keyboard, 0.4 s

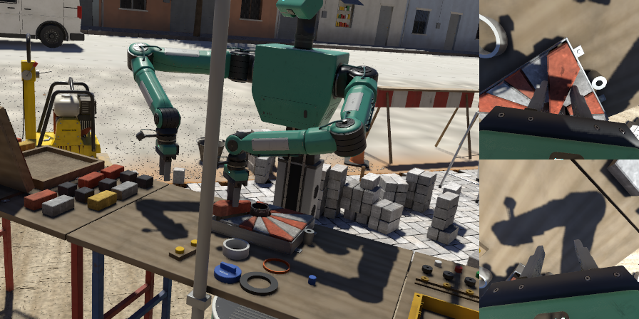R -215 598 1654, 0 100 0, -40 0 92, 54. L 37 643 1575, 0 100 -1, -39 1 92, 40. Base. Camera 748, 3 30 95, 100 -9 0

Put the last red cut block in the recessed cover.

L> a1 f19 s1 x11
